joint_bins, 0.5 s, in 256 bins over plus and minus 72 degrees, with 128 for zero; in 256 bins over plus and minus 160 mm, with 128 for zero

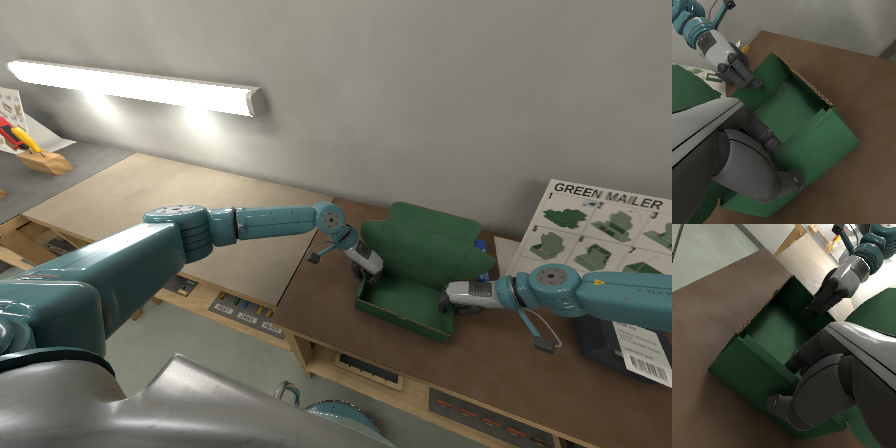R joints 101 40 -140 98 -19 18 85, 426 -162 40, 3 6 -100, 11 99 7, 0, tips 13 36 123, 19 53 123, 7 45 59. L joints 62 31 -80 85 94 -50 -53, 442 46 38, 1 -7 -100, 6 100 -7, 1, tips 15 -33 125, 17 -52 123, 7 -46 60. Torso joints 349. Base. Head 19 47. Camera 125 26 586, 65 22 -73, 32 -95 0

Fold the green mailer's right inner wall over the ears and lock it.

128 128 128 128 128 128 128 2 126 119 133 126 136 133 128 128 128 128 128 128 128 128 128 128 0 128 128 128 128 128 128 128 128 128 128 128 128 128 128 128
